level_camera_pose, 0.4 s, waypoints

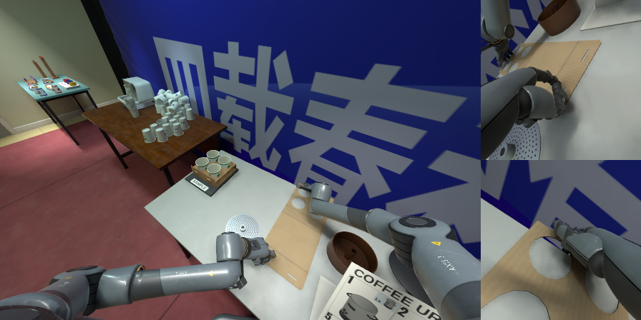R 375 736 528, -8 100 6, 59 0 81, 0, tips 67 95 79, 27 81 105, 6 85 111, -16 79 106. L 67 695 212, 0 100 -1, -92 -1 -40, 0, tips 36 -77 94, 30 -110 120, 6 -40 65, -13 -38 60. Base. Camera 708, 0 66 75, 100 0 0
R594684382492600506559500581000t500500500i500500500m500500500r500500500 L517674303500600499408499460000t500500500i500500500m500500500r500500500 B500500500

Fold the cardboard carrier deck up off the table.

Ri500500499m500499500 L517675303r500500499
